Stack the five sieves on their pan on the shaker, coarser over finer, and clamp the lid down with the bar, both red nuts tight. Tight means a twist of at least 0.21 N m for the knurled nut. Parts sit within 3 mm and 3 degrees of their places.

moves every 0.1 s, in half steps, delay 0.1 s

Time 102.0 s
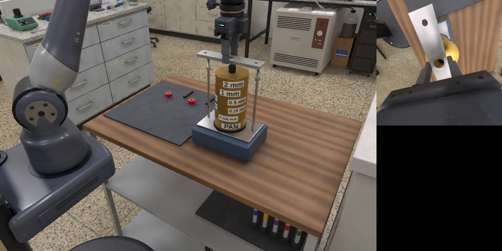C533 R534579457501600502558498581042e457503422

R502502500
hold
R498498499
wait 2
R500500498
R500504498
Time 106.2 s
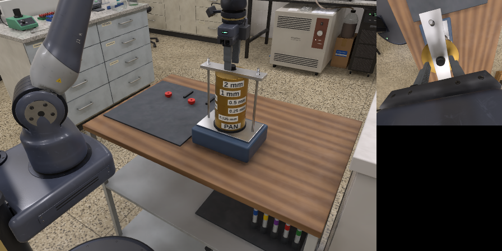C533 R533580457501600502543497590049e456502422

R464456544500420498500
R454478571500402498500
R449496583498396499500
R448506587498392499500
R452526582500396500500
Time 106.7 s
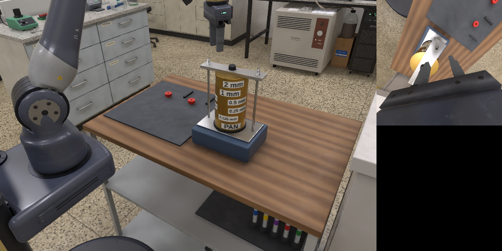C533 R520575476501600501455500589049e450501429

R457544575500398500500
R460562564500400500500
R465574556500400500500
R469582549502404500500
R470584547502404500500
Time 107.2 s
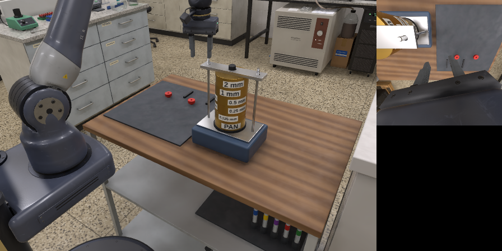C533 R510593495501600501401500514049e451506439

R470584547500402500500
R471584548500402498500
R472582546502406500500
R470584547502404500500
R470584547500404500500
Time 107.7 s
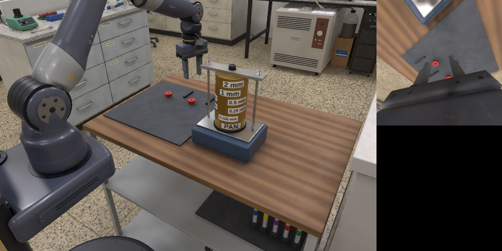C533 R502617508500600500429501429049e453516452

R470584547500404500500
R472584546502404500500
R475582541502408500500
R480572534502420500500
R485558524502436501500
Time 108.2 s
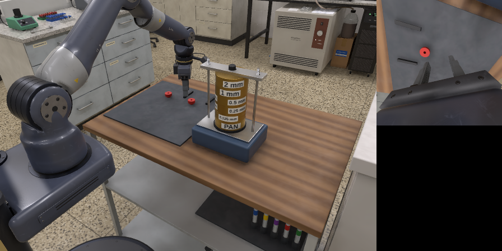C533 R495640521500600500508500400049e455530465

R491540515500452502500
R494526508500466500500
R497512503502478500500
R498506500502486500500
hold
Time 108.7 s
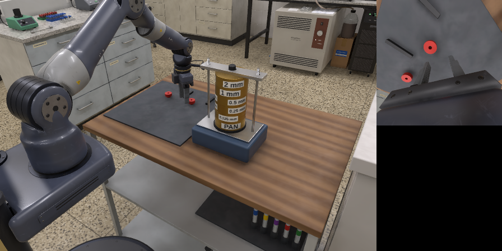C533 R494647523500600500538500408049e455536468

hold
R500498498500500500500
hold
R502498500
R513500509
R526504520
R533510525
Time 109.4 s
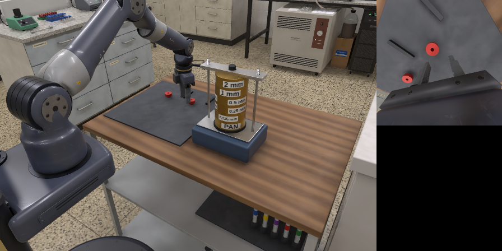C533 R497647526500600500539500408049e457539469

R531514523
R520522514
R507526504
R502522500
R500512498
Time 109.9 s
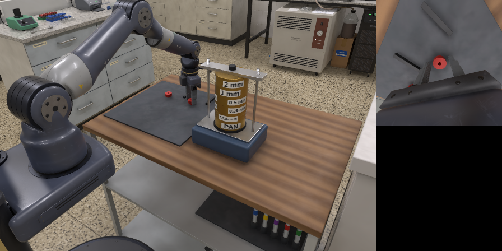C533 R501653529500600500539500408049e460548472

hold
hold
hold
R500498498500500500477
hold
hold
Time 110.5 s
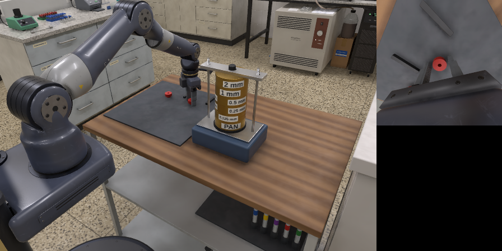C533 R501654529500600500539500408035e460548472

hold
hold
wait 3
R502476493
R505450486
R511426477500502500500
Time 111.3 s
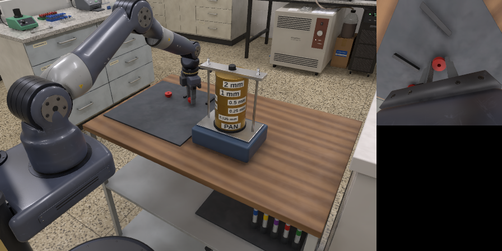C533 R502649528500600500539500408031e459544470

R516418465500504500500
R523414453500504500500
R525416444500506500500
R527414442500506500500
R529414441500506500500
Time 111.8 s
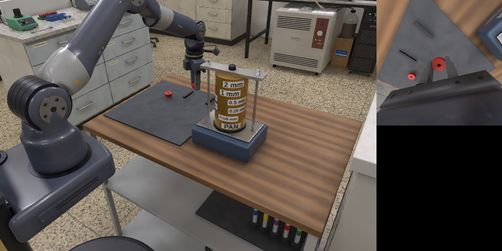C533 R508626515500600501534500406031e459526458

R529414441498506500500
R527414442498508500500
R527414442500508500500
R527418442500506500500
R529416441500506500500
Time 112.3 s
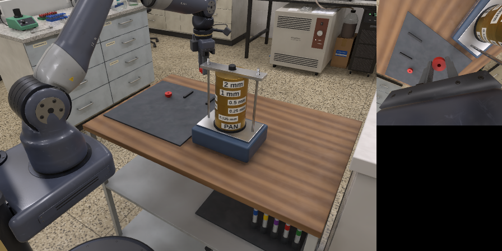C533 R516602499500600500528500404031e457514445

R529416441498508500500
R528418439498508500500
R530422439500510500500
R534432430500512500500
R538446420500512500500
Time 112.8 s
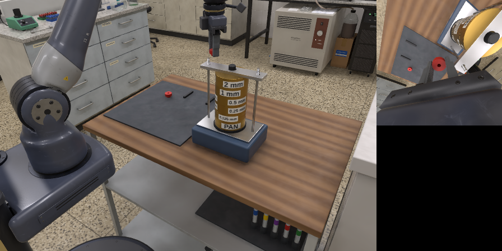C533 R524581482500600500519500402031e456507434

R542464413500514500500
R543482409500516500500
R547492406500518500500
R545500408498518500500
R538508420498514500500
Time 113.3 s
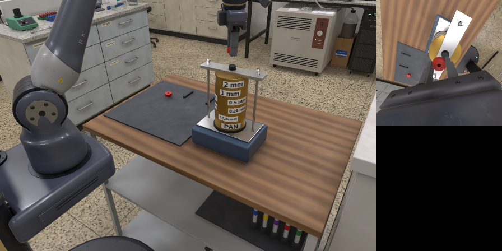C533 R537576457500600500504500400031e460505423

R529510435500510500500
R521508453500508498500
R512506472
R505504486500502500500
R502502493
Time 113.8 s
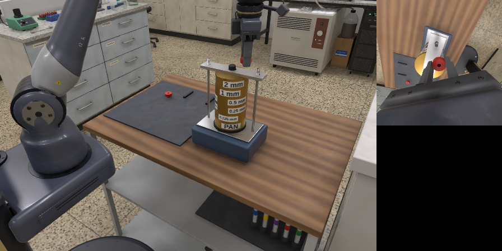C533 R542578446500600500497500400031e462506419

hold
hold
hold
hold
hold
R498500499
hold
hold
R498498500
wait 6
R518500498500498500500
R536502497500496500500
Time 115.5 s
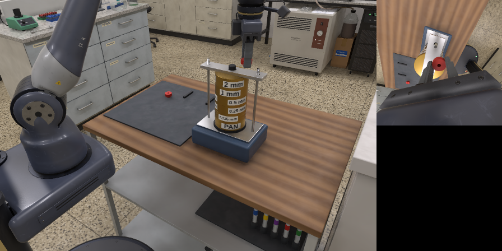C533 R543579446500600500498500400031e464507419

R538502497
R530500497500498498500
R518502498500498498500
R508504500
hold
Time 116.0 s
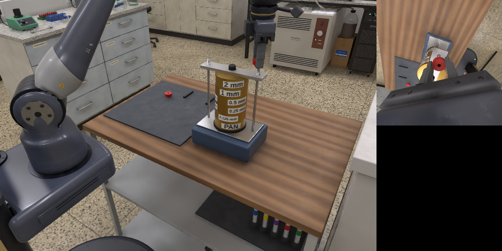C533 R551580445500600500500500400031e470512420

hold
hold
R498500499
R498506499
R498508499
R498508499
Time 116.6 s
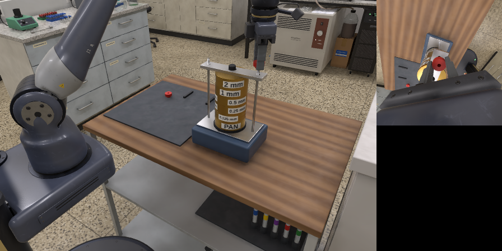C533 R551581445500600500500500400031e470513420

R498510499
R498510499
R498510499
R498508500
R500508500
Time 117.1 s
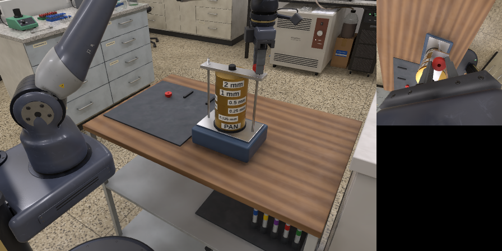C533 R551584445500600500500500400031e471513421

R498510500
R498510500
R498498500
hold
hold
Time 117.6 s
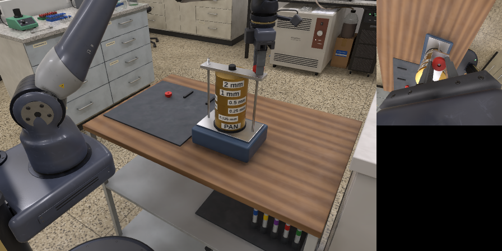C533 R551584445500600500500500400031e471513421

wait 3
R498498500500548500500
R498498500500596500500
R498498500500612500500
R498498500500612500500
R498498500498614500500
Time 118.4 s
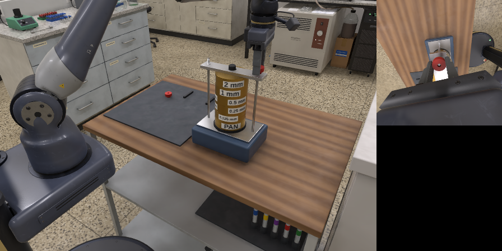C533 R551584445500600500436500423031e470513420

R498498500499612502500
R498498500500614502500
R498498500498616500500
R498498500498614500500
R498498500500612502500
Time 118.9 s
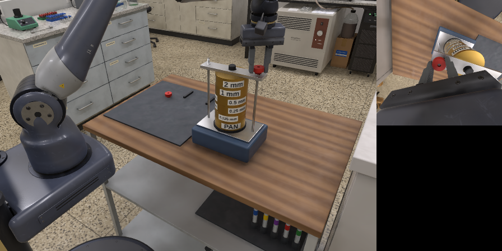C533 R551584445501600499402501521031e471513421

R498498499500614500500
R498498499500614500500
R498498499500616502500
R498498499500616500500
R498498499500616500500
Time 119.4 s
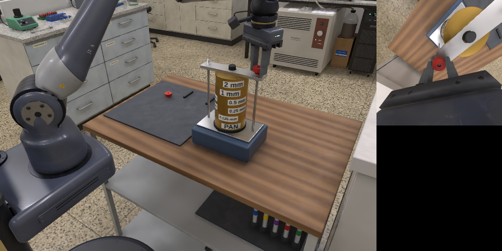C533 R551585445500600500473500596031e471513421

R498500499500614500500
R498500499498614500500
R498500499499614502500
R496498499500616500500
R496498501498614500500
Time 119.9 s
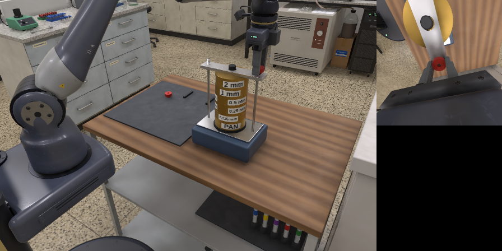C533 R551585445500600500573500568031e471513420

R496498501499614502500
R496498501500612500500
R496498501500614500500
R496498501500614500500
R498498500498616500500
